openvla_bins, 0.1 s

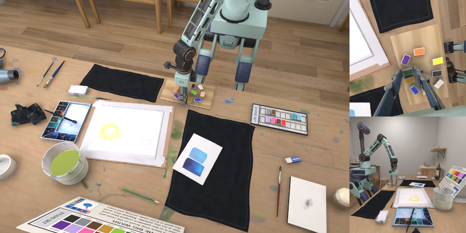R 42 -98 1140, 2 54 84, 25 -82 52, 38. Base. Camera 936, -2 -55 -84

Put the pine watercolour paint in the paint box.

128 128 128 128 128 129 35 128 128 128
